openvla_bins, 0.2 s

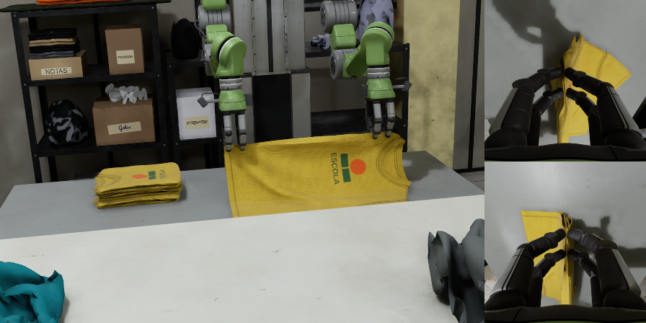R -19 -42 1781, 6 98 17, -13 -16 98, 1, tips 18 -6 147, 18 11 147, -18 10 147, -18 -7 147. L 378 -77 1826, 7 98 17, 13 16 -98, 1, tips 18 5 146, 18 -11 146, -18 -9 147, -18 7 146. Base. Camera 628, -5 -96 -29

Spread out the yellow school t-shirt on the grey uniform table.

127 133 138 122 128 127 0 128 128 128 128 128 128 128 128 128 128 128 128 127 133 138 122 129 127 0 128 128 128 128 128 128 128 128 128 128 128 128 128 128 128
